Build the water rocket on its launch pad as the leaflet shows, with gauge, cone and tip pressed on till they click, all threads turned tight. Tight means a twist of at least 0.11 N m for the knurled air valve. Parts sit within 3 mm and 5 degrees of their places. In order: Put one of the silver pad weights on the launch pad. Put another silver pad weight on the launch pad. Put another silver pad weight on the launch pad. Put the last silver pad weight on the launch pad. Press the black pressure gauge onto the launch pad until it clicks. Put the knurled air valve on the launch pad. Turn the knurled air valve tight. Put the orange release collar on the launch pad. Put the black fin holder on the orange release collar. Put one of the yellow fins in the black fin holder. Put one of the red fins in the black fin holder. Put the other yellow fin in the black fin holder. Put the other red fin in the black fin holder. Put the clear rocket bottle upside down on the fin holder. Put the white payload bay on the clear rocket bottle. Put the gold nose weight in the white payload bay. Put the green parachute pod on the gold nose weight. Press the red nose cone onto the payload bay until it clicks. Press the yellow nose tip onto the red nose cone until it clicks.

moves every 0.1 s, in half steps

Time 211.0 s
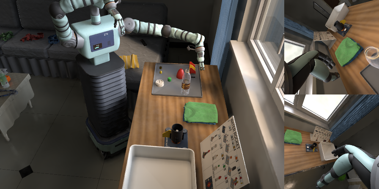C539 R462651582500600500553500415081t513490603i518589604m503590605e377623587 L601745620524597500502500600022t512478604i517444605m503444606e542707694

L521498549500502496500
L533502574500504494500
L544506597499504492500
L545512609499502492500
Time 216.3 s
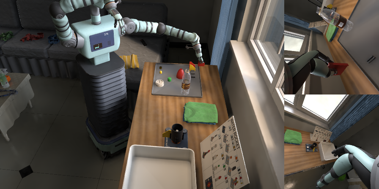C539 R462651581500600500553500415081t513490603i518589604m503590605e377623587 L616768678540591504491499600000t512466605i517456605m503453605e532715725

L499436420500452498500
L479456415500446498500
L463478420498444500500
L453494427498444500500
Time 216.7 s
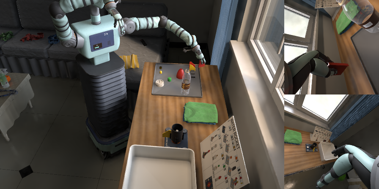C539 R462651582500600500553500415081t513490603i518589604m503590605e377623587 L611761661536591521452499588000t512466605i517456605m503453605e536700723

L444512433498442500500
L436528442498440498500
L429548460498446498500
L427566481500456498500
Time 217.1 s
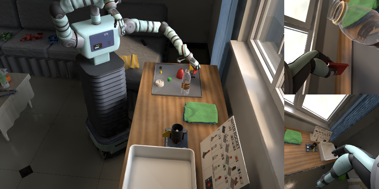C539 R462651582500600500553500415081t513490603i518589604m503590605e377623587 L597770650525591533421500561000t512466605i517456605m503453605e537710717

L428578501500468498500
L433582514500476500500
L439578522500484500500
L449570525500490500500
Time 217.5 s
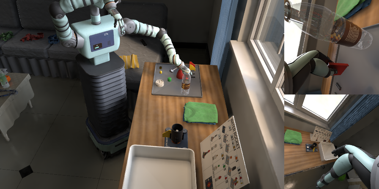C539 R462651582500600500553500415081t513490603i518589604m503590605e377623587 L583788653520591536412501548000t512466605i517456605m503453605e533723716

L463554520
L477536511500498500500
L488524507
L494518502
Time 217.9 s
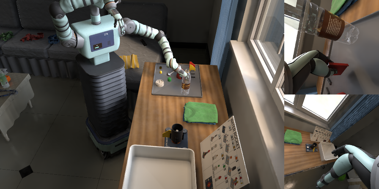C539 R462651582500600500553500415081t513490603i518589604m503590605e377623587 L579797656520591537411500546000t512466605i517456605m503453605e529728717

L496512500
L498506500
L500502502
hold
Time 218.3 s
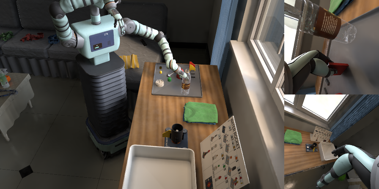C539 R462651582500600500553500415081t513490603i518589604m503590605e377623587 L579799656519591537411500546000t512466605i517456605m503453605e529729717

L498496502490500505500
L498496502477500511500
L498496504471500516500
L498496506469500516500t500499499i500501499m501502500
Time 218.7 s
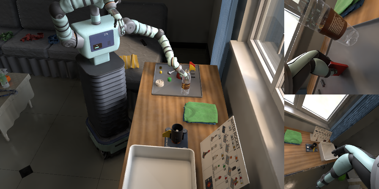C539 R462651582500600500553500415081t513490603i518589604m503590605e377623587 L579799656511597521411500546000t512466605i517456605m503453605e529726721

L500496506467500516500t500498499i500502499
L502496506467500516500t501497498m501504501
L500496506469500516500t501495497i500504498m501504500e501476520
L500496506469500516500t502493496i500505498m500505499
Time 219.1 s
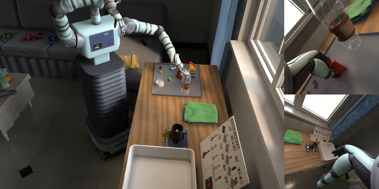C539 R462651582500600500553500415081t513490603i518589604m503590605e378623587 L579799656498600497411500546000t512467604i518456604m504455606e528721726

L500496504477500511500t502491497i500505498
hold
hold
hold
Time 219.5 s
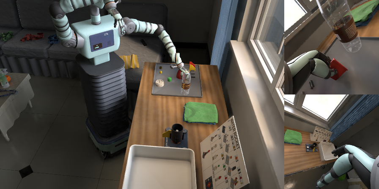C539 R462651582500600500553500415081t513490603i518589604m503590605e377623587 L579799656495599489411500546000t513467604i518455605m504456606e528720728

L490474501i499502499m499496499
L482450503i498503499m499495500
L460430505i498505499m499495500
L438416504m499499498
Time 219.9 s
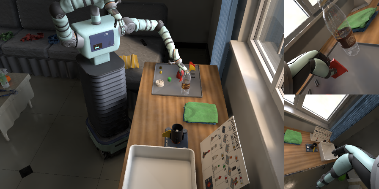C539 R462651582500600500553500415081t513490603i518589604m503590605e377623587 L573788657495599489411501546000t512464603i516454605m503450606e528712732

L426414495500498502500t502494498i500508497m500503497
L425418481i501509496m501508497
L426422465
L427428451502498504500
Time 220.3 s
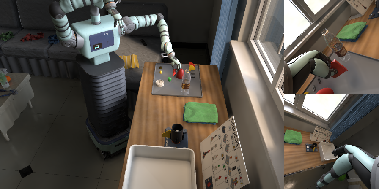C539 R462651582500600500553500415081t513490603i518589604m503590605e378623587 L557770651495599489411500545000t512466604i518456605m503454605e529699736

L432436438i500501499
L437444428500498502500i499501499m500503499
L445456423500496504500
L455464423i498505498
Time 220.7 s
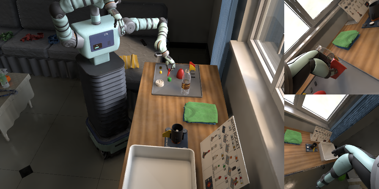C539 R462651582500600500553500415081t513490603i518589604m503590605e378623587 L545760635493599490409497542000t513466604i517454605m503454605e534704726

L466476432i499508497
L477484447500500502500
L486490471
L493494490
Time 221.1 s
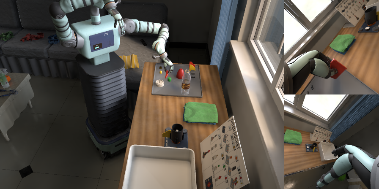C539 R462651581500600500553500415081t513490603i518589604m503590605e378623587 L541758626492599491409496542000t513466604i517455605m503454605e537712714

L496496500500500500500
hold
hold
hold
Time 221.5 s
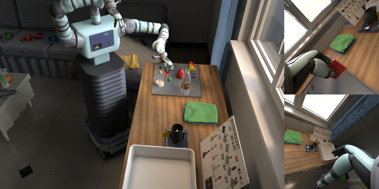C539 R462651582500600500553500415081t513490603i518589604m503590605e378623587 L541757626491599491409496542000t513466604i517455605m503454605e537712714

B505496500
B515488500
B525479500
B533472499
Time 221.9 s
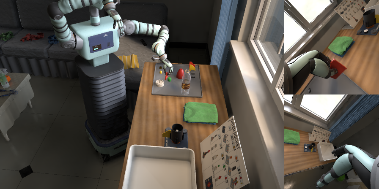C539 R461650574500600499553500415081t513490603i518589604m503590605e376623579 L539757617491599490409496542000t513466604i517455605m503454605e536713706

B540466499
B545462499
B547461499
B546462499
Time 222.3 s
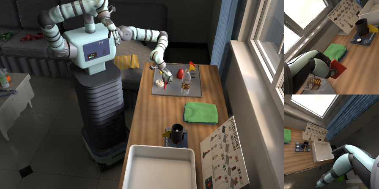C539 R457651544500600501553501415081t513490603i518589604m503590605e373623554 L535758589492599491410496542000t513466604i517455605m503454605e533713680

B542464499
B537469499
B529475499
B520483499
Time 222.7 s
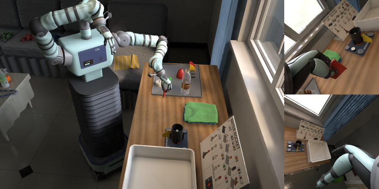C539 R453651525500600501552501415081t513490603i518589604m503590605e369623534 L532758569492599491410496543000t513466604i517455605m503454605e529712660

B510492500
hold
hold
hold
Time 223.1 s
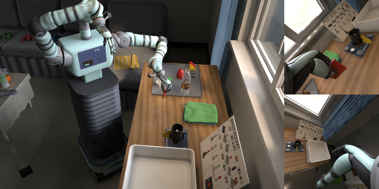C539 R453650526500600500553500415081t513490603i518589604m503590605e369623530 L532757569491599490410496543000t513466604i517455605m503454605e529712656

hold
hold
hold
hold
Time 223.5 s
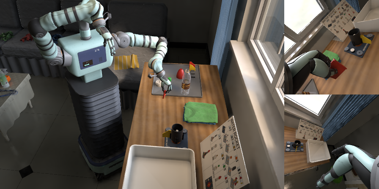C539 R454651524500600500552500415081t513490603i518589604m503590605e369623530 L532758568491599491410496543000t513466604i517455605m503454605e529713656

hold
hold
L492494476
L486494445500498502500
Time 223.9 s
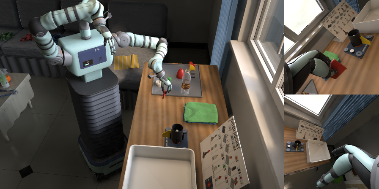C539 R454650525500600500552500415081t513490603i518589604m503590605e369623530 L531757565491599490410496542000t513466604i517455605m503454605e529714654

L488500415502496502500
L492506392502496502500
L504516385500496502500
L519528392498496500500
